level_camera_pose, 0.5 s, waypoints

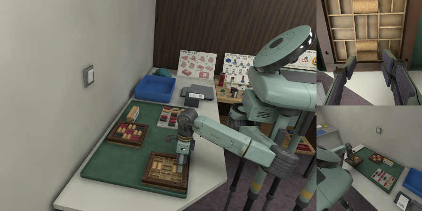R 146 675 724, 0 100 0, 21 0 98, 50. Base. Camera 741, 3 46 89, 100 -6 0
R537669431500600500521500598050 B500500500

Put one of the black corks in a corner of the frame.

R535665466500600500569500572050
